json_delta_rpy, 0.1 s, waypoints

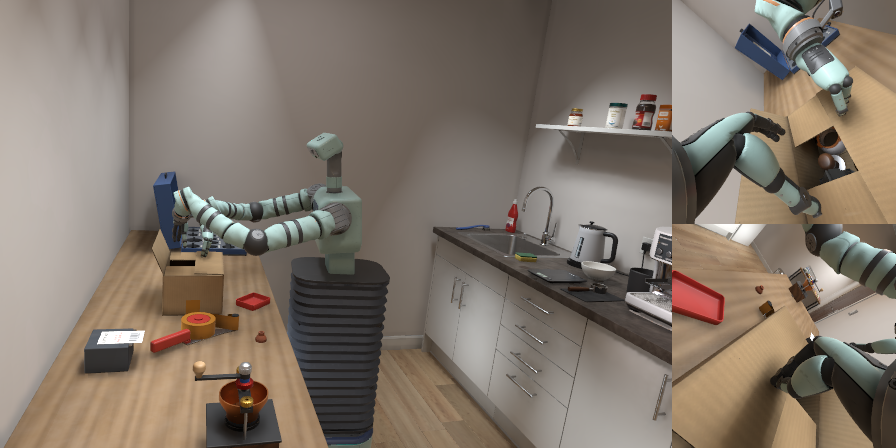R 529 76 167, 16 10 -98, -12 99 9, 0, tips 10 39 103, 16 36 103, 4 42 105. L 606 164 237, 0 0 -100, -41 91 0, 81, tips 13 15 101, 18 -85 105, 4 -84 105. Base. Camera 326 1935 733, -16 -96 -21, -99 14 9

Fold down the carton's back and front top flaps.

{"right": {"position": {"x": -0.8, "y": 1.1, "z": -1.4}, "rotation": {"roll": -0.2, "pitch": -0.3, "yaw": 0.1}, "thumb": {"thumb_x": 5.4, "thumb_y": 15.1, "thumb_z": -7.0}, "index": {"index_x": -0.6, "index_y": -8.0, "index_z": -4.0}, "middle": {"middle_x": 0.0, "middle_y": -7.2, "middle_z": -4.0}}, "left": {"position": {"x": 10.5, "y": 14.7, "z": 21.5}, "rotation": {"roll": -0.2, "pitch": -0.1, "yaw": 13.1}, "grip": 0.89, "thumb": {"thumb_x": 0.0, "thumb_y": -12.3, "thumb_z": 3.4}, "index": {"index_x": 0.0, "index_y": 5.0, "index_z": 0.5}, "middle": {"middle_x": 0.0, "middle_y": 4.8, "middle_z": 0.5}}, "base": {"forward": 0.1, "left": -0.5, "turn_left": 0.0}}
